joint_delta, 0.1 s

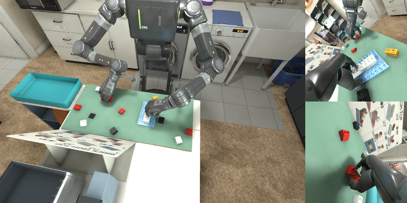R joints 44 39 -70 117 9 -104 54, 423 -221 31, -2 -48 -87, 100 -3 0, 27, tips 15 18 125, 15 76 126, 6 43 74, -10 40 66, -22 39 60. L joints 50 30 -51 78 91 -67 -65, 501 78 49, 10 -18 -98, 3 98 -17, 21, tips 15 -22 124, 15 -72 125, 7 -44 74, -10 -40 66, -22 -39 59. Torso joints 380. Base. Camera 930 170 781, -57 -11 -81, -18 98 -1

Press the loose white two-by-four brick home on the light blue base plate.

R501500500498501501499500t500500500i500500500m500500500r500500499l500500500 L494494494486492504491501t500501500i499500500m500500500r500500500l501500499
